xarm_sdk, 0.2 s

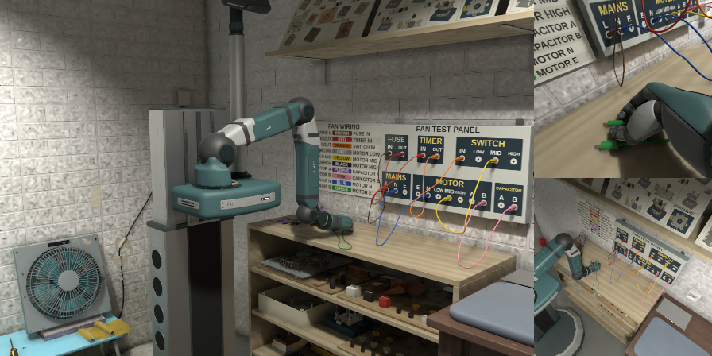R 77 568 11, -50 70 -51, 81 59 0, 9, tips 16 29 124, 15 63 125, 6 44 75. Base. Camera 1241 -838 457, -75 65 -14, 66 75 -1
arm.set_servo_cartesian([76.6, 568.1, 11.3, 179.9, -59.2, 126.0])
arm.set_gripper_position(82)
arm.move_thumb(15.9, 28.9, 124.2)
arm.move_index(15.4, 62.7, 125.4)
arm.move_middle(6.3, 43.7, 74.7)
base.move(0.0, 0.0, 0.0)

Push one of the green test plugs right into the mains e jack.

arm.set_servo_cartesian([76.8, 567.7, 9.5, 180.0, -59.0, 125.8])
arm.set_gripper_position(28)
arm.move_thumb(14.8, 32.1, 124.2)
arm.move_index(15.4, 58.5, 125.5)
arm.move_middle(6.2, 43.6, 74.7)
